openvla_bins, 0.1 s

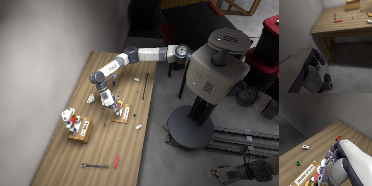R -145 80 1153, 38 46 80, 18 81 -55, 14, tips 18 26 107, 17 66 108, 7 44 69, -10 41 61, -22 40 55. L 396 401 939, -11 26 96, 94 -28 18, 16, tips 18 -26 107, 17 -68 108, 6 -44 74, -10 -40 66, -21 -39 59. Base. Camera 1157, -4 -56 -83

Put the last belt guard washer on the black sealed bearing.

128 134 136 128 128 128 31 128 128 128 128 128 128 128 128 128 128 128 128 128 128 128 128 128 128 128 128 128 40 128 128 128 128 128 128 128 128 128 128 128 128 128 128 128 128 128 128
